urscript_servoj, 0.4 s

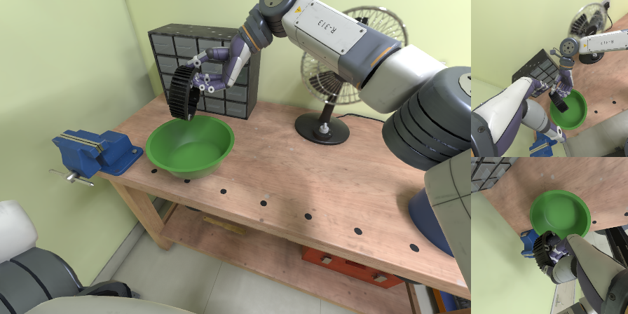R joints 104 -10 -83 44 -41 76 -61, 525 274 1175, -41 91 -5, 5 -3 -100, 1, tips 16 37 123, 19 55 126, 5 51 123, -12 53 121, -28 60 109. L joints 147 50 -83 99 107 -109 52, 391 233 1340, 0 0 -100, -100 0 0, 96, tips 15 12 123, 21 -106 124, 4 -106 125, -13 -107 122, -28 -104 102. Torso joints 629. Camera 127 27 1343, 67 23 -70, 33 -94 0
servoj([1.8188, -0.1660, -1.4468, 0.7649, -0.7171, 1.3178, -1.0600]) # right
rq_move(252) # right
set_thumb([0.016, 0.037, 0.123]) # right
set_index([0.019, 0.055, 0.126]) # right
set_middle([0.005, 0.051, 0.123]) # right
set_ring([-0.012, 0.053, 0.121]) # right
set_little([-0.028, 0.060, 0.109]) # right
servoj([2.5667, 0.8751, -1.4565, 1.7224, 1.8644, -1.9089, 0.9126]) # left
rq_move(0) # left
set_thumb([0.015, 0.012, 0.123]) # left
set_index([0.021, -0.106, 0.124]) # left
set_middle([0.004, -0.106, 0.125]) # left
set_ring([-0.013, -0.107, 0.122]) # left
set_little([-0.028, -0.104, 0.102]) # left
set_torso([0.629])

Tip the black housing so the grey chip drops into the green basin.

servoj([1.6840, -0.0938, -1.4484, 0.8723, -0.5159, 1.1072, -1.2526]) # right
rq_move(255) # right
set_thumb([0.015, 0.064, 0.110]) # right
set_index([0.020, 0.036, 0.117]) # right
set_middle([0.005, 0.045, 0.121]) # right
set_ring([-0.012, 0.047, 0.119]) # right
servoj([2.5677, 0.8743, -1.4561, 1.7216, 1.8651, -1.9099, 0.9129]) # left
